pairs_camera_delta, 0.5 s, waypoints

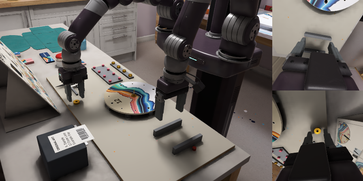R -239 22 956, -3 86 50, -82 27 -51, 41. L 110 69 800, -4 86 51, 83 -26 50, 80. Base. Camera 562, 3 -86 -51

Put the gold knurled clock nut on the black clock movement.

R: position x=+2 y=+14 z=+4 | L: grip=+1 | base forward=+0 left=+0 turn_left=+0.0
